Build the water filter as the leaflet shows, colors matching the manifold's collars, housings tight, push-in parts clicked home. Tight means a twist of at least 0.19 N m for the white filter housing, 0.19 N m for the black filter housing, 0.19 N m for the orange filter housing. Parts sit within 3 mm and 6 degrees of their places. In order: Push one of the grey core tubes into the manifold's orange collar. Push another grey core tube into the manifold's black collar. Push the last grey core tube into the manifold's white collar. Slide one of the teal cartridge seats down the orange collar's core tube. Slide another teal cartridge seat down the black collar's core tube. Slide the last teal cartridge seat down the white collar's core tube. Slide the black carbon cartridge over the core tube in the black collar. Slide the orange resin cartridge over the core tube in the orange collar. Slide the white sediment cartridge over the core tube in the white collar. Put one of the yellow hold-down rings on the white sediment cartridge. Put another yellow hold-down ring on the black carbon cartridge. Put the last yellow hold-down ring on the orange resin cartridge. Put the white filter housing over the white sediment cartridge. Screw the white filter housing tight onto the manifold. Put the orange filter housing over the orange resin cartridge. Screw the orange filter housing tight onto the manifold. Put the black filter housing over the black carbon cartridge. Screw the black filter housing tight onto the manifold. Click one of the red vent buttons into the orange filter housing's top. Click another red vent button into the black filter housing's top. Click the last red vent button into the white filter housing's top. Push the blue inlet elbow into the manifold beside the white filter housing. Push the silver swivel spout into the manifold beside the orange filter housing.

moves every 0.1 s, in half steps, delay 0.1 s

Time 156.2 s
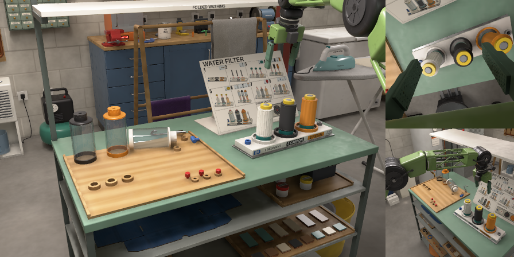C521 R572574589489597521589500546092e596511462

R410504485513466509500
R412514483511466511500
R410526481511466511500
R410538481511466511500
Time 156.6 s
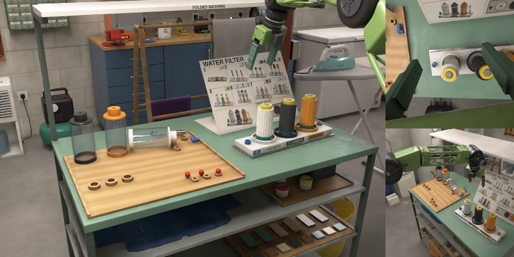C521 R555574587479595525576500565092e592508458

R407544480509466513500
R406550482509466513500
R407552480509468513500
R407550478507466513500
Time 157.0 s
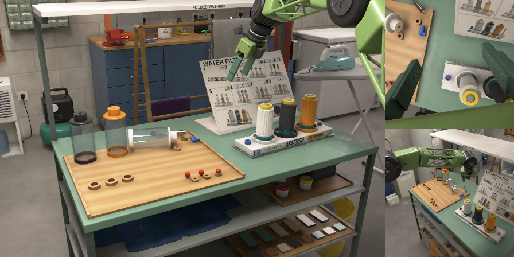C521 R533585582463590525555500584092e584508456

R407550478506466515500
R409550479506466515500
R407550476506466515500
R407550476504466516500
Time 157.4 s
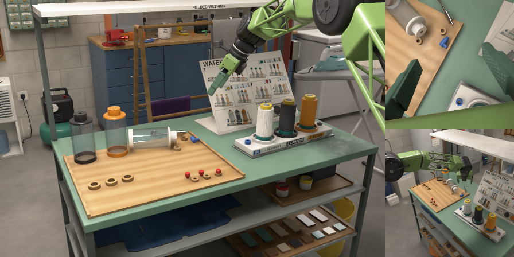C521 R513595577449584518532500595092e578514460

R409550476502466516500
R409550476502466516500
R409550474502466516500
R411548473502466516500
